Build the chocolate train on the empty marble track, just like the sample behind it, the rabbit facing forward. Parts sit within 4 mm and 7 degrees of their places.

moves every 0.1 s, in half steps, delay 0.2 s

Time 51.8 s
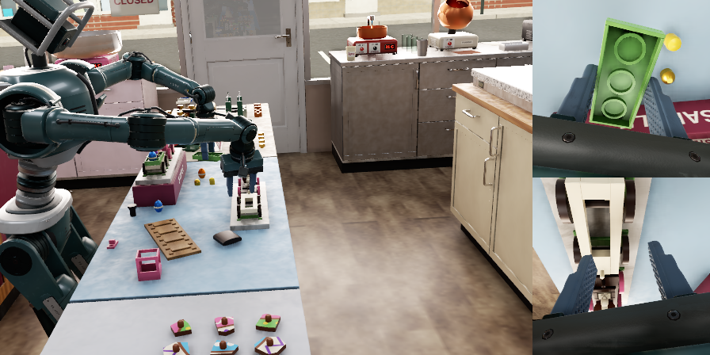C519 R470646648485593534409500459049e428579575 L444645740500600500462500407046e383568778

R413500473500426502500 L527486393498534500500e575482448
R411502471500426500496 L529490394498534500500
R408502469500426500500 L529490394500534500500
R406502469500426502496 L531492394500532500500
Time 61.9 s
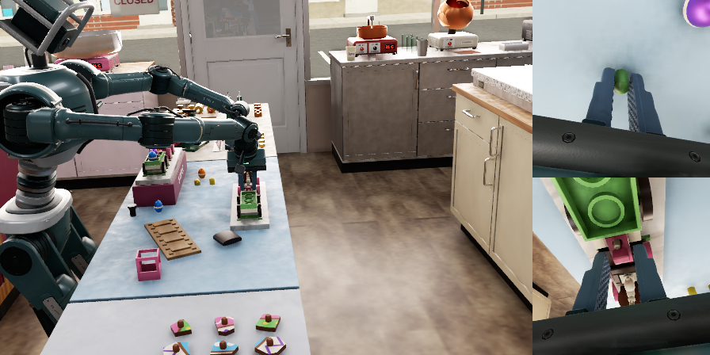C519 R478650669497593538400499495025e430583594 L472664755500600500414500448015e403580765

R454466501490482499500 L505436451500512500500
R426480504486474497500 L506438425500516500500
R408492505486470497500 L509442411500520500500
R402496506486472497500 L511446408500522500500
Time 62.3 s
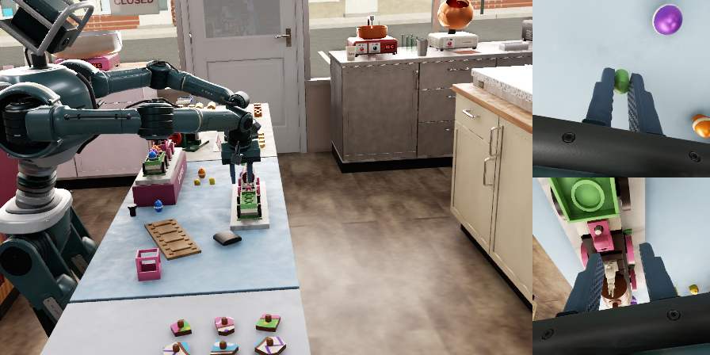C519 R469644669494595531402499482040e430576592 L473652745501600500411500455015e403574765

R400498506486472497500 L512450404500522502500
R400500504488472497500 L510456402500522502500
R400502504487474495500 L510460402498522500500e534476456
R402504506487474495500 L510462402498522500500
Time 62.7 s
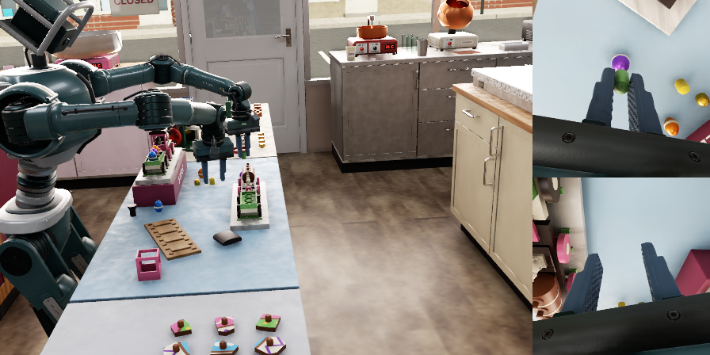C519 R445644670491598518409499459040e430570590 L475640722500600500404500472015e409570758

R400504508487472495500 L512466398500524500500
R402506508489472493500 L512472398500524500500
R404508506489472493500 L510482402500522500500
R408508505489472493500 L511496410498520498500
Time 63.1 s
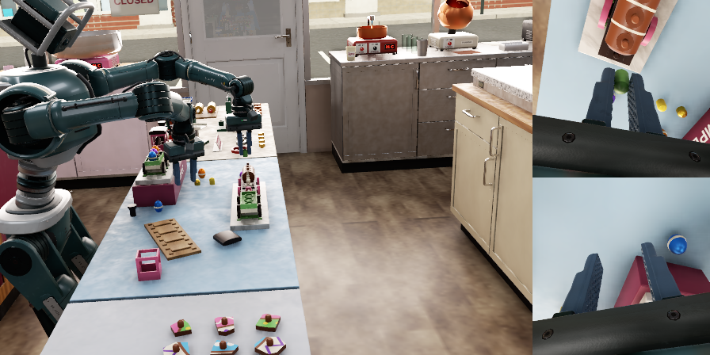C519 R426645672493599509417499444040e430565595 L477634703500600500401500488015e417566746

R424508506489472491500 L506516443498514498500
R444510504489474493500 L504528476500506500500
R472506503494486497500 L501522494
R492502501498496498500
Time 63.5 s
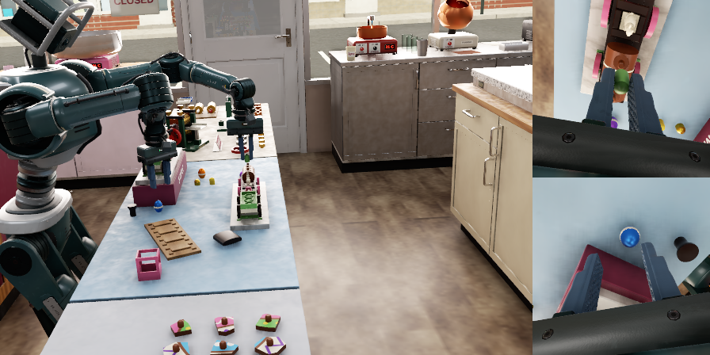C519 R408647673499600499432499427040e428562605 L478636690500600499400500498015e421568737

L500500500
hold
hold
R500500500
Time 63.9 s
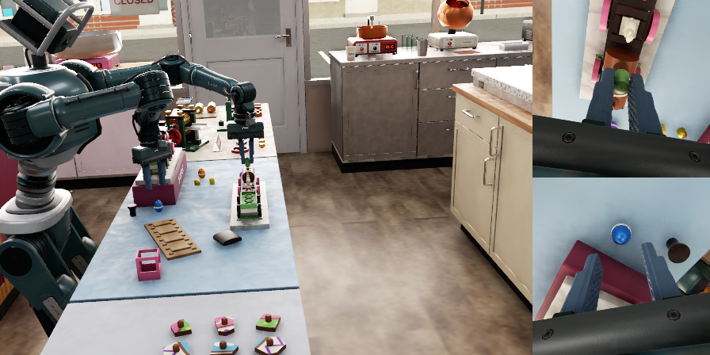C519 R408647673500600499432499427040e428562606 L479637690500600499400500498015e421568737

R500508500500492502496
R500524500500480502500 L500504500502500500500
R500534500502472500497 L500508502
R500536500502470500500 L500514500502500500500
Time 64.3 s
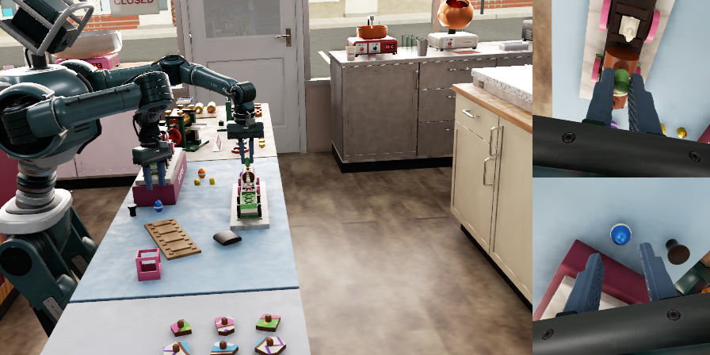C519 R408649672499600499437498422036e429564607 L479637690500600500400500498015e421568737

R500540500500474500500 L500514500
R500546500500484500500 L500514500
R500544498500492500500 L500510500
R500534500
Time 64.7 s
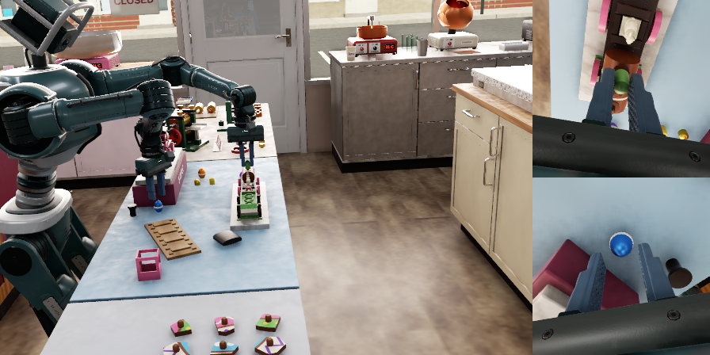C519 R408658672499600499452499412034e429569608 L479640690500600501400500498015e422570736

R500522500
R500510500 L500500500
hold
hold
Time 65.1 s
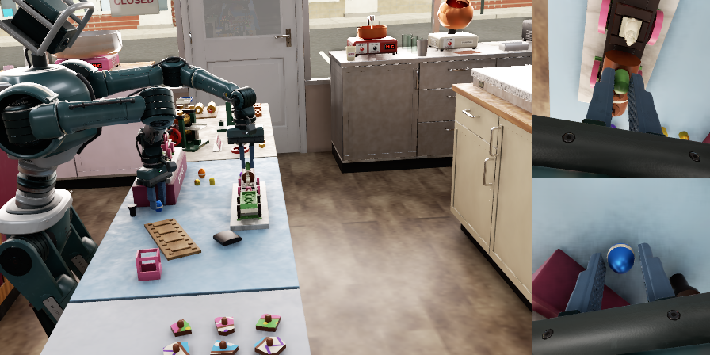C519 R408663672499600500453499412034e429572609 L479640690500600501400500498015e422570736

R500500500500500500496
hold
R500500500500500500496
hold
R500500500500500500496
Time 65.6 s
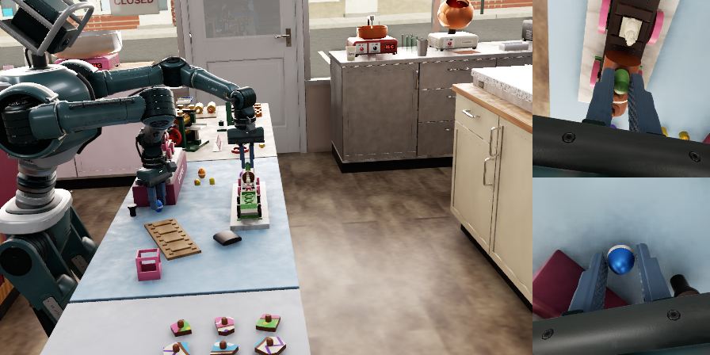C519 R408663672499600500453499412027e429572609 L479640690500600501400500498015e422570736

hold
R500500500500500500496
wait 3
L500500500500500500511
hold
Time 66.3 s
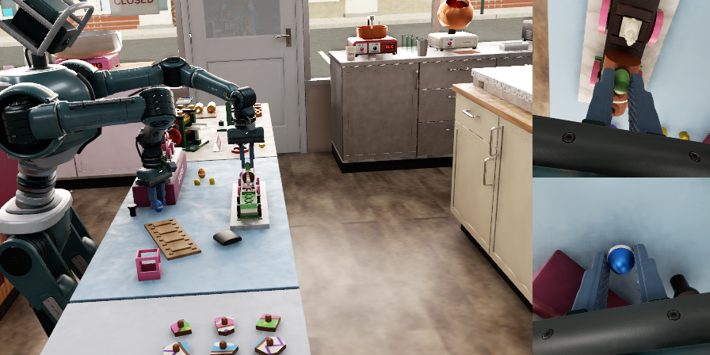C519 R408663672499600500453499412025e429572609 L479640690500600501400500498015e422570736

hold
hold
R506490497500504500500 L500486502
R514472495500512500500e501474488 L496460504
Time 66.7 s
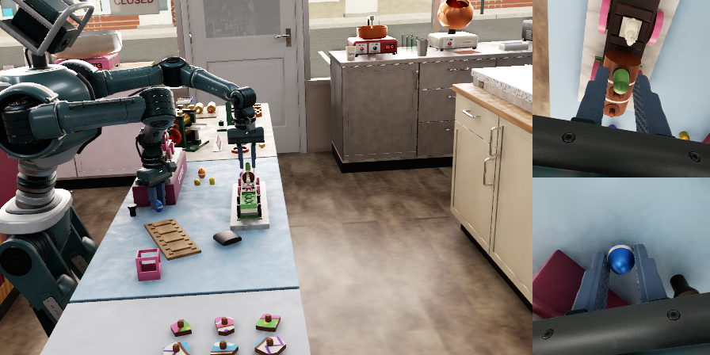C519 R408663672499600500453499412025e429572609 L478640690500600501400500498026e422570736

R533462485500522500500 L482452522500498500514
R556462474500530500500 L459470554500492500500
R577466466500534500500 L443496576500490500500e454482583
R587468461500534500500 L440512582500490500500
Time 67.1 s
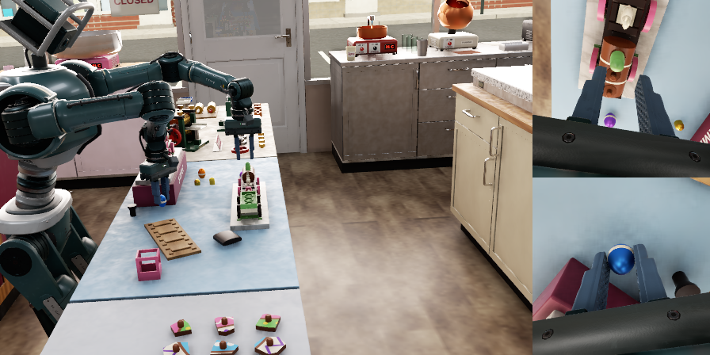C519 R418655668499600500438499422025e429567603 L473633698500600501400501494040e418566744

R590470459500534500500 L440520580500490502500
R592474456500534500500 L438522581498490502500
R594476456500534500500 L438526581498490500500
R594476458500534500500 L440528581500488500500
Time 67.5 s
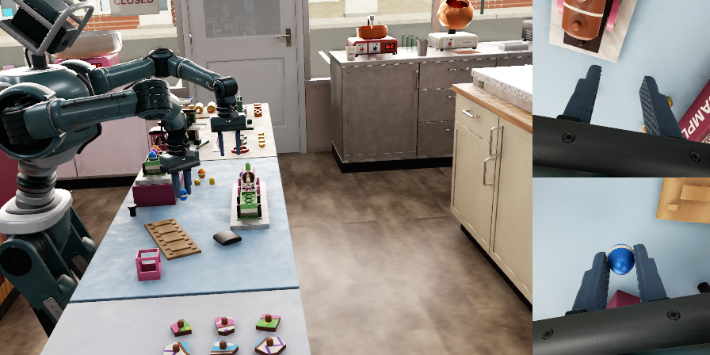C519 R435650660498600500422499438025e430564591 L461636713500600500401500488040e405565762

R592478456500534500500 L440530579500488502500
R594482456500534498500 L440532579500490502500
R594484456498534498500 L440534579500490500500e426512546
R592484456498534500500 L441534576500490500500
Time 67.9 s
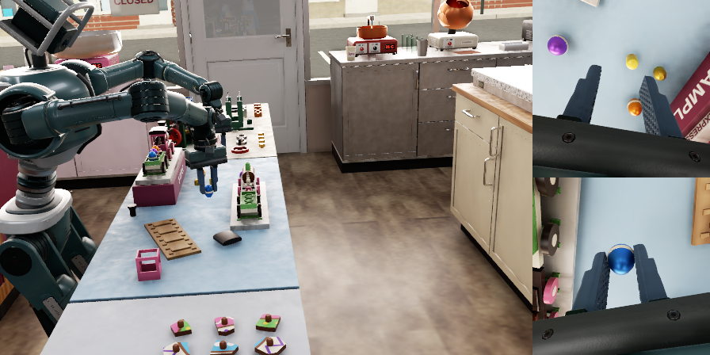C519 R455645651498600501409499460025e429564585 L448643731500600500402500480040e390569775

R586488459500536500500 L449532570500492500500
R579496464500536500500 L458530557500494502500
R561504472500530498500 L473520535500496500500
R537518484500522498500 L489510515
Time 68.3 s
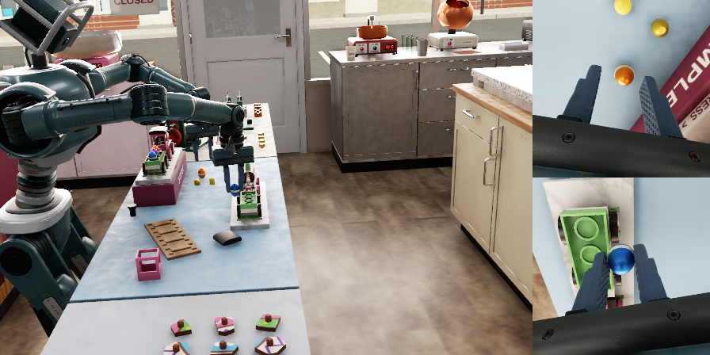C519 R476643642498600501401498488025e429567586 L436650746500600499404500473040e375572782

R515520492500514498500
L500500500
R502502500
hold
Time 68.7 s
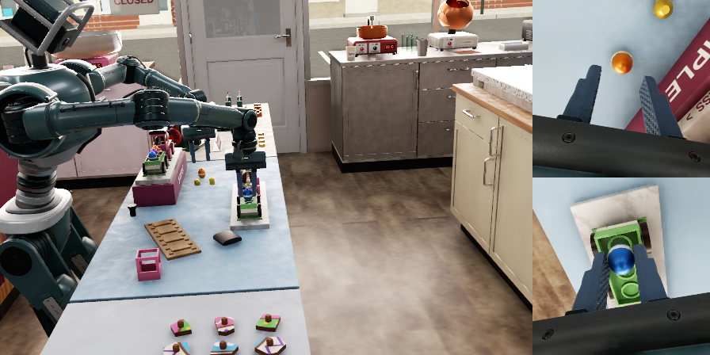C519 R479646640499600501400499496025e430569587 L436651747501600500404501473040e373573783

hold
R498502500 L500516500500498502500
R498506500 L498534500
R500510500 L498544500
R502512500 L500544500500500500496
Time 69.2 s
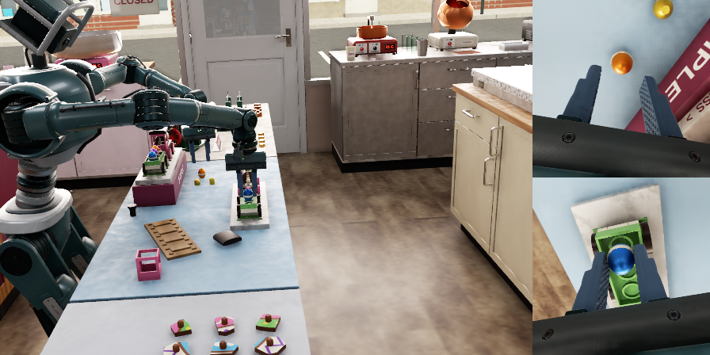C519 R479646640499600501400499496025e430570587 L435653747500600500404500472040e374573782

R500512500 L502536500
R500510500 L500524500500500500496
L500512500500500498496
R500502500
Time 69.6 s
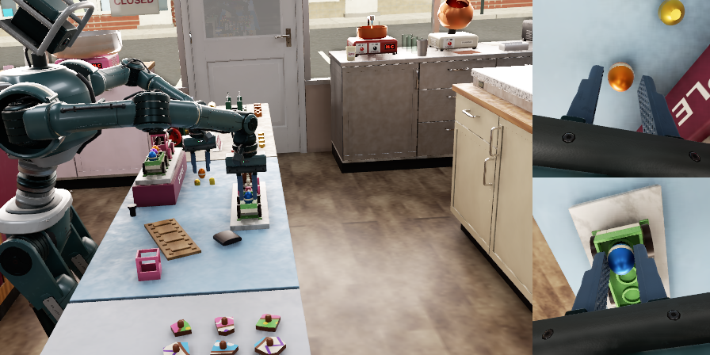C519 R479649640499600501400499496025e430571588 L435662747499600500404499472036e377575782

L500500500500500500496
hold
L500500500500500500496
hold
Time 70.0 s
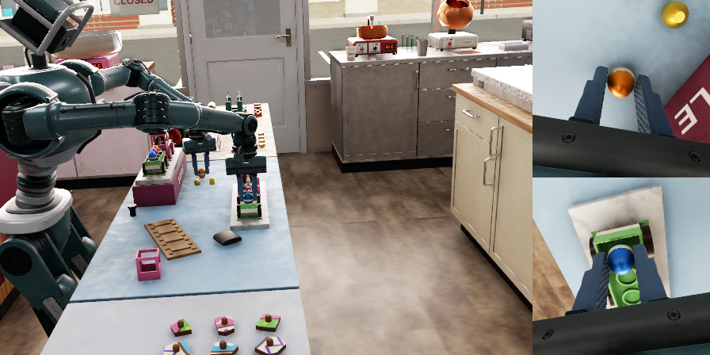C519 R479649640499600501400499496025e430571588 L435663747500600500404500472028e377576782

R500502500500500500511 L500500500500500500496
hold
L500500500500500500496
hold
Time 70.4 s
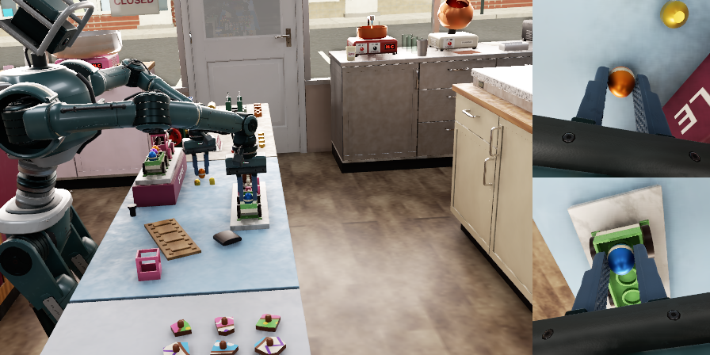C519 R479649640499600501400499496036e430571588 L435663747500600500404500472026e376576782

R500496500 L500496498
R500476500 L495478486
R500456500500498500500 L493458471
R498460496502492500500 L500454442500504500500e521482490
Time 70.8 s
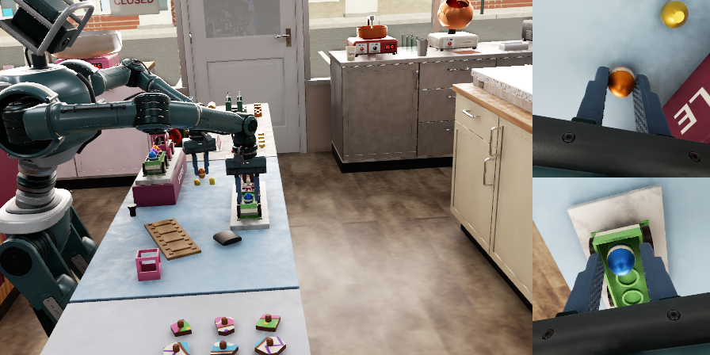C519 R479647640499600501400499496036e430570587 L435661746500600499404500472026e376575782

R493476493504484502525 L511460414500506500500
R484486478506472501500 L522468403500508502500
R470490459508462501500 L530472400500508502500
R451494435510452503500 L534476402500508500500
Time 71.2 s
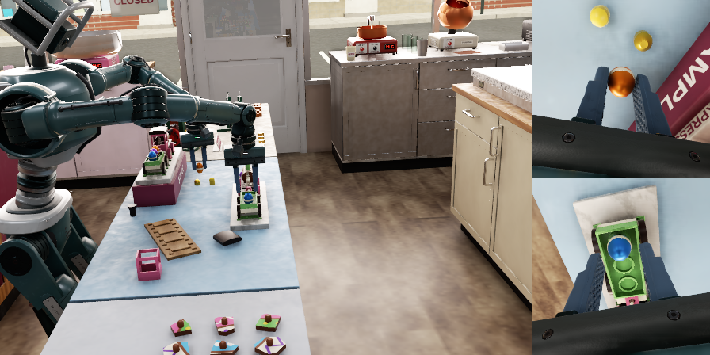C519 R478641639499600503401499487042e429567582 L436653733500600500403500475026e385572778

R439498418513444505500 L536478404500508500506e577486444
R434500408513442507500e457498394 L541482405500508500506e574484438
R430502407511442509500 L543482405500508498500
R430504407509444509500 L543484405498508498500
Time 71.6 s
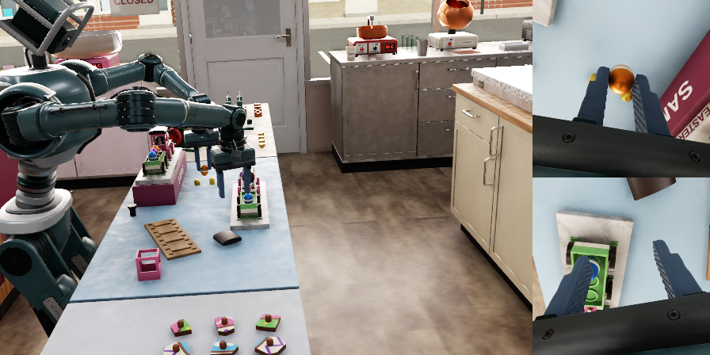C519 R467640624494599510412500452061e422566560 L443648712499600500402499481025e402569766

R430508405509446509500 L545486405498506500500
R430508405507446511500 L549486407500506500506
R430510405505446512500 L549488407500508498500
R430510405505444512500 L549490409500508498500
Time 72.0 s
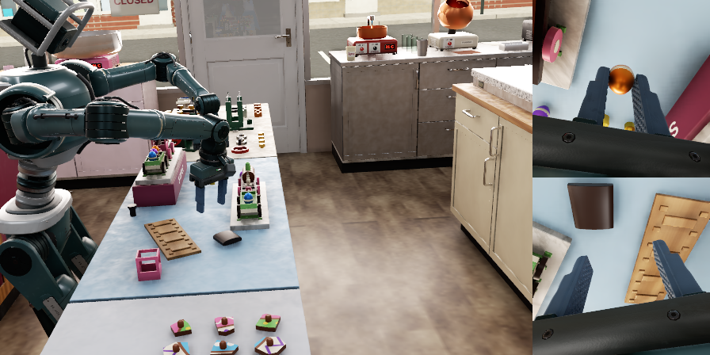C519 R452641604483598513439500421061e409568542 L453644691499600500401499486024e415569749

R430510405505444514500 L551490410500508500500
R432512404503442514500 L555492412500508500500e534504400
R439512412501442514500 L560496416498508498500
R453510432499446512500 L563500423498508498500
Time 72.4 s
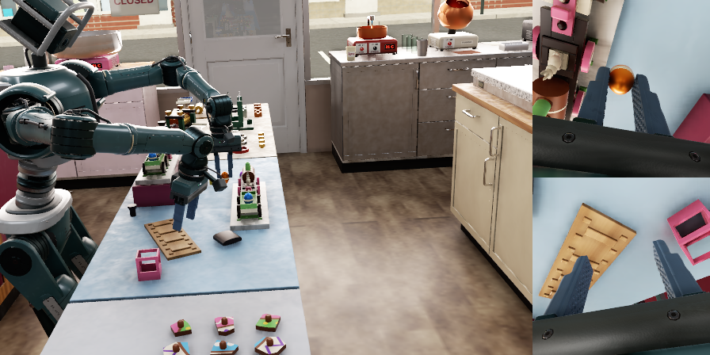C519 R435643580469595506482500402061e396570530 L466642669499600500400499493024e424570729

R469510455499456510500 L562506437500506500500
R486506477499474506500 L549514465500504498500
R495502492 L529522489500502498500
L512516503
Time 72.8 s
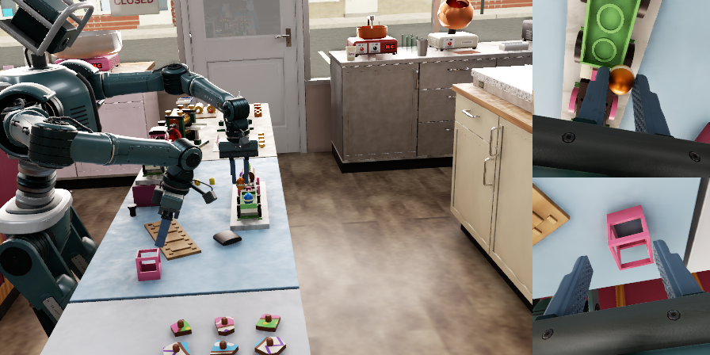C519 R428645570462593496512500401061e392572528 L477643656499600500400498497024e427574709

hold
hold
hold
R490522499500504500500e498500498 L502500502501500494500
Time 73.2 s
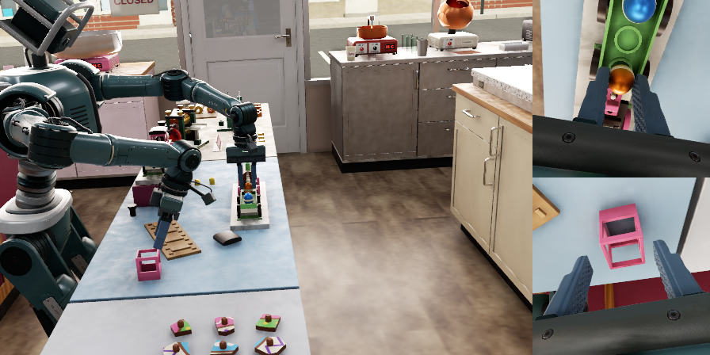C519 R428645570462592495514500401061e392572528 L479645655499600500400499498024e427576707

R479548496502506500500 L502500500501500490500
R473564495502506500500 L500506500
R474566497500502500496 L500514500
R480552498 L500512500
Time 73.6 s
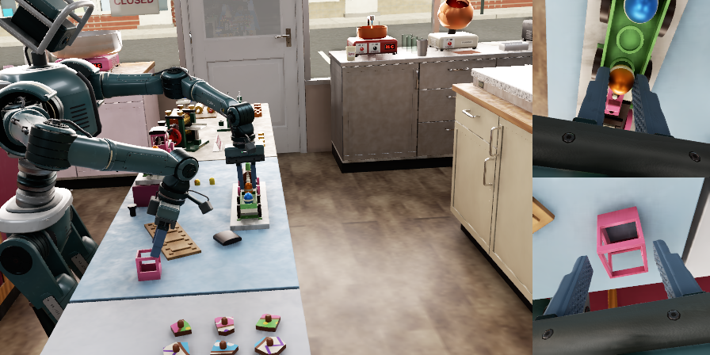C519 R424654569462592497510501401061e391574527 L479646655504600500400504498024e427575709

R486534499500500500496
R492516499500500500496
R498506500500500500496
R500500500500500500496
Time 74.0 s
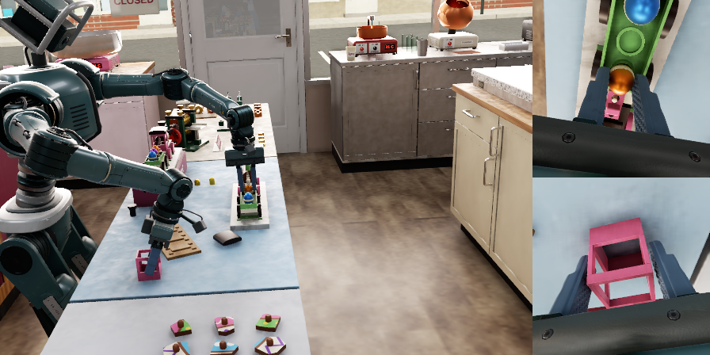C519 R421662569462592496510500401053e391576527 L479647655504600500400504498024e427576709

R500500500500500500496
R500498500500500500496
R500500500500500500496
L500502500500500500512
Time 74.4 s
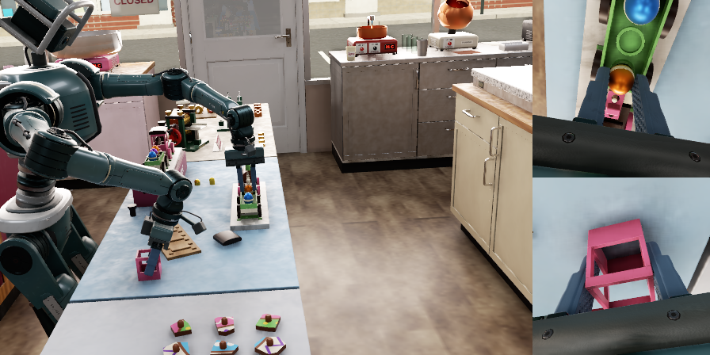C519 R421662569462592496510500401048e391576527 L479647655504600500400504498024e427576709

hold
hold
hold
R500498500 L500494500500502500500
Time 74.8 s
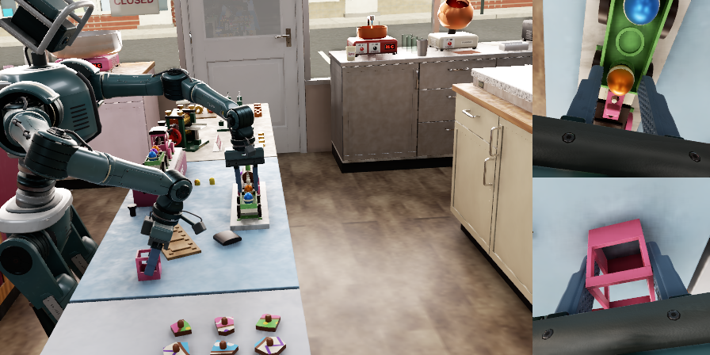C519 R421662569462592496510500401047e391576527 L479647655504600500400504498036e427576709

R502486504500504500500 L498468502500504500500
R505474510500512500500 L495444511498508500500
R513468533500524500500 L478444540494516501497
R526466558500534500500 L459462573492526501500
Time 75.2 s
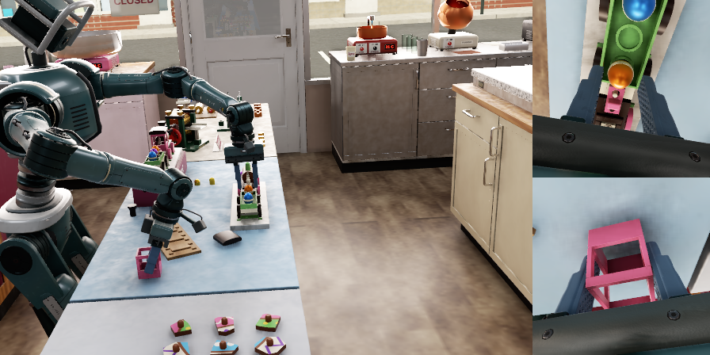C519 R421659570462592499504500400047e390576527 L478639657504600499400504502036e427572711

R543464584500540500500 L449482592492528503500
R551464601500542500500 L445498594494526505500
R553464607500542500500 L445508592494526505500
R553466609500542500500 L445514594494526505500
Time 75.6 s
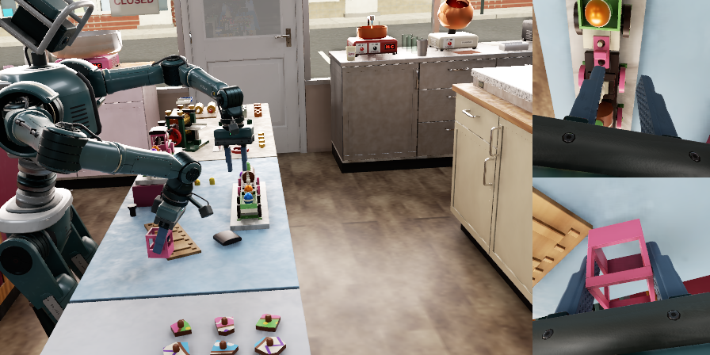C519 R429652586463592508479500402047e399575532 L469636674503600494402504519033e422568736

R553468609502540500500 L443518596494524505500
R553470607502540500500e557476563 L443520594494524505500e469508553
R555472607500540500500 L445522594494524505500e436508581
R557470607500538500500 L445522594492522503500
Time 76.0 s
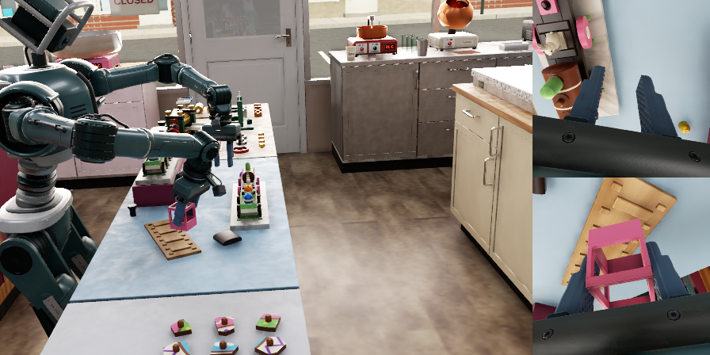C519 R442644612467592520447500415047e412572544 L456640696498599489408502540033e411569756

R553472609500538500500 L443524594494522505500
R553474607500538498500 L445526592497524506500
R555476605502538498500 L447528592497526506500
R557476609502538500500 L447530590495526507500
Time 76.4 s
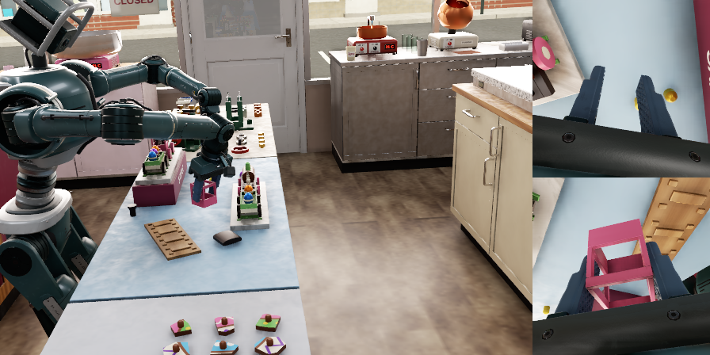C519 R452639633473592527428499431047e422569560 L445644714494599486415502553033e395573772

R557478609500540500500 L453528575495526507500
R557480609500542500500 L465522556496524504500
R557484607500542498500 L483512530498514504500
R557488605500544498500 L495504509500506502500
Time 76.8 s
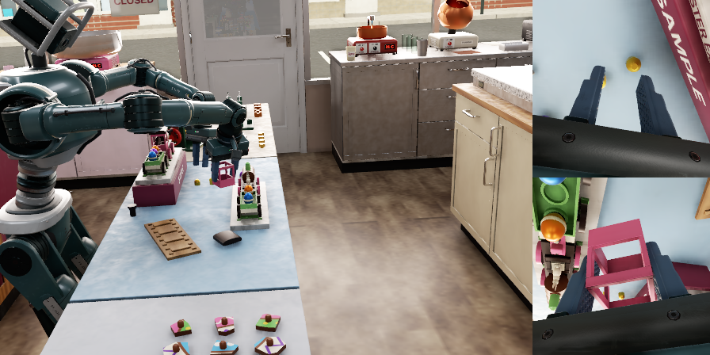C519 R465634657482592534411499455047e429569580 L436650730487598484427502568033e382576779

R554496595500544498500 L500500500
R547504582502542498500
R529512551500534498500
R516520522500522500500
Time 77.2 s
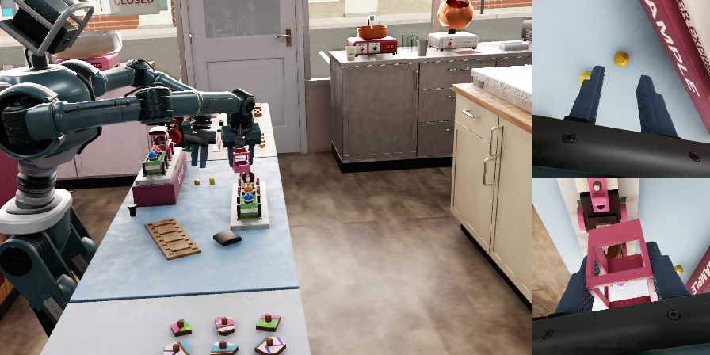C519 R476633678494592538401499486047e430570601 L435651732486598485428501570033e382576779

R508538503500510500500
R502552498
R500552498
R500542498
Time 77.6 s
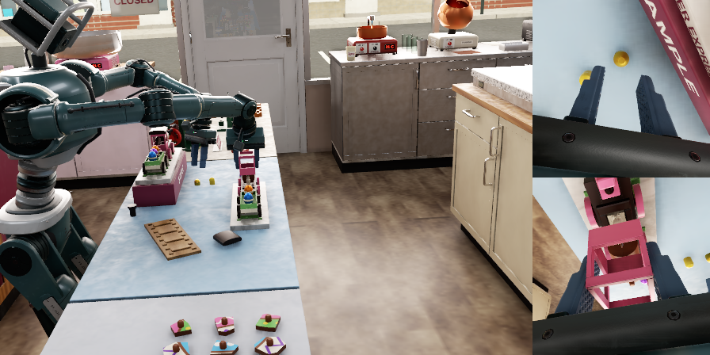C519 R478640681498593538400499496047e430574605 L435651731486598485428501570033e382576779

R500524500
R500508500
hold
hold
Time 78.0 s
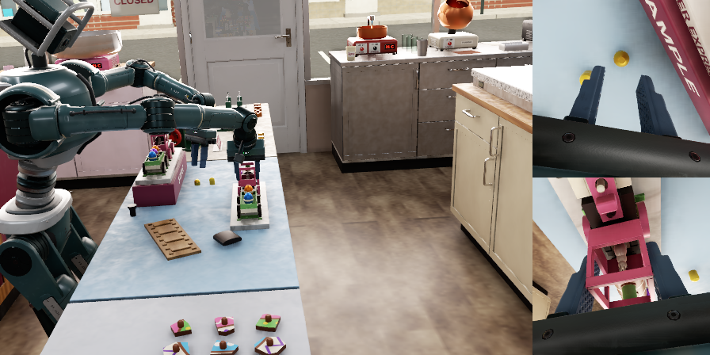C519 R478646681498593538400499496047e429577606 L435651731486598485428501570033e382576779

R500498502 L496520496511498491500
R501500506 L491540491520498482500e502500500
R501502506 L491550489520500480500
R498506502 L495552492516500482496
R500508500 L496548496
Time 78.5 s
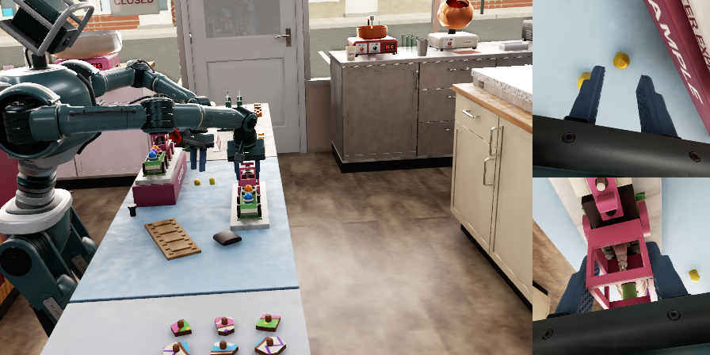C519 R478646681498593538400499496047e429578607 L434656730495600494428500569033e383576779

R500510500 L498536498504500498496
R500510500 L500520500500500500496
R500510500
L498500500500500500496
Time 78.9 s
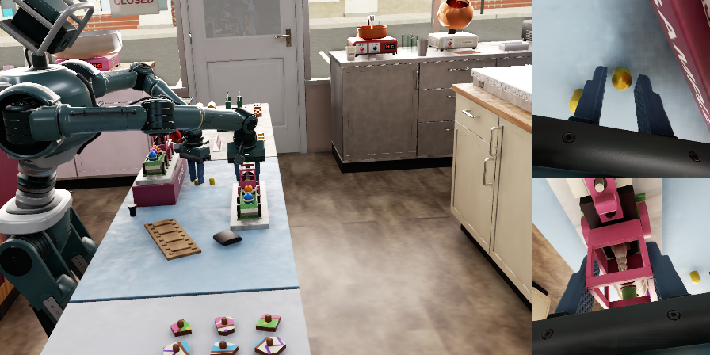C519 R478648682498593538400499496047e429579607 L433665729500600500428500569025e385579778

R500502500
L500500500500500500496
hold
R500500500500500500511 L500500500500500500496
